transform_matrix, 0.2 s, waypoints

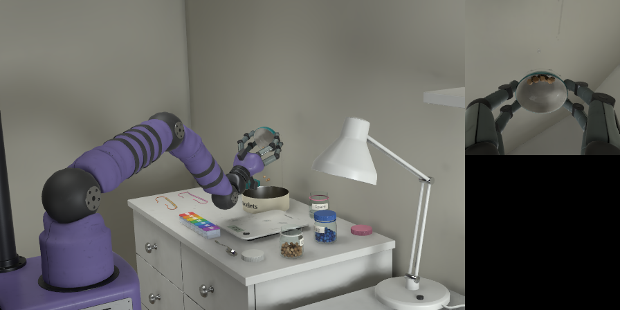R 769 424 1033, 78 39 49, -44 90 -1, 70, tips 18 -45 147, 18 41 146, -18 41 147, -18 -44 146. Camera -266 -1308 1426, 46 86 -21, 88 -48 -4
matrix: 0.442 -0.440 0.781 0.769 0.209 0.898 0.388 0.424 -0.872 -0.008 0.489 1.033; gripper: 0.070; thumb: 0.018 -0.045 0.147; index: 0.018 0.041 0.146; middle: -0.018 0.041 0.147; ring: -0.018 -0.044 0.146

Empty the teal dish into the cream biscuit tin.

matrix: 0.523 -0.416 0.744 0.770 0.233 0.909 0.345 0.424 -0.820 -0.008 0.573 1.052; gripper: 0.055; thumb: 0.018 -0.042 0.147; index: 0.018 0.034 0.146; middle: -0.018 0.033 0.146; ring: -0.018 -0.034 0.146
